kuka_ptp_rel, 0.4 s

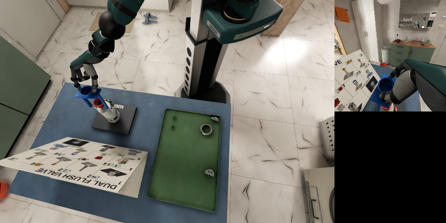R joints 85 36 94 -1 54, 156 -701 1125, 52 -37 -77, -58 -82 1, 26, tips 16 18 124, 15 73 125, 6 45 63. Torso joints 733. Base. Camera 562 -524 1582, -39 10 -91, 41 91 -7

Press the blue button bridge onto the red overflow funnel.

PTP_REL {A1 0.62, A2 -0.16, A3 2.27, A4 -2.24, A5 1.69}
GRIP(11.3)
SET_thumb({thumb_x -1.3, thumb_y -9.6, thumb_z 2.0})
SET_index({index_x -1.7, index_y 8.8, index_z 3.1})
